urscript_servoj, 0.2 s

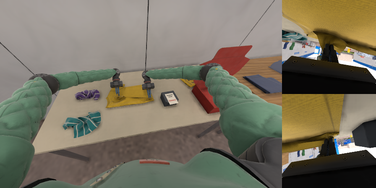R joints 75 32 -105 79 122 -105 46, 677 -176 38, -84 -1 -54, 1 -100 0, 3. L joints 76 24 -104 70 126 -106 47, 729 112 56, -84 -2 -54, 2 -100 0, 3. Torso joints 759. Base. Head -9 49. Camera 145 -13 715, 64 -10 -76, -15 -99 0
servoj([1.3025, 0.5628, -1.8253, 1.3841, 2.1296, -1.8313, 0.8097]) # right
rq_move(247) # right
servoj([1.3267, 0.4272, -1.8177, 1.2232, 2.1930, -1.8585, 0.8171]) # left
rq_move(248) # left
set_torso([0.759])
set_base([0.000, 0.000, 0.0000])
set_head([-0.1518, 0.8491])

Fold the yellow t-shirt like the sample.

servoj([1.3030, 0.5711, -1.8249, 1.4035, 2.1306, -1.8268, 0.8194]) # right
servoj([1.3261, 0.4424, -1.8151, 1.2569, 2.1955, -1.8495, 0.8353]) # left
rq_move(247) # left
set_base([0.000, 0.000, 0.0003])
